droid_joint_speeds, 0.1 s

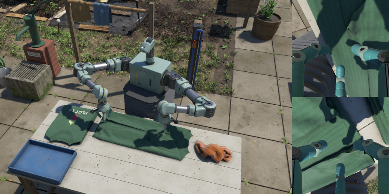R joints 104 34 -102 111 -111 99 6, 455 -137 76, 0 0 -100, -78 -63 0, 54, tips 0 -35 146, 31 18 146, -30 17 146. L joints 99 65 -92 131 -107 118 53, 304 282 88, -26 -6 -96, 86 43 -26, 45, tips 0 32 146, 26 -15 145, -26 -15 145. Torso joints 248. Base. Camera 1477 778 1523, -64 -36 -68, -49 87 1

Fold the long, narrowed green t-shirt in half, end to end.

[0.01, 0.09, 0.06, 0.17, -0.03, 0.07, 0.47, 0.62, 0.000, 0.000, 0.000, 0.000, 0.000, 0.000, 0.000, 0.000, 0.000, -0.02, -0.39, 0.09, -0.24, -0.04, -0.08, 0.17, 0.62, 0.000, 0.000, 0.000, 0.000, 0.000, 0.000, 0.000, 0.000, 0.000, 0.000, 0.000, 0.000, 0.00]
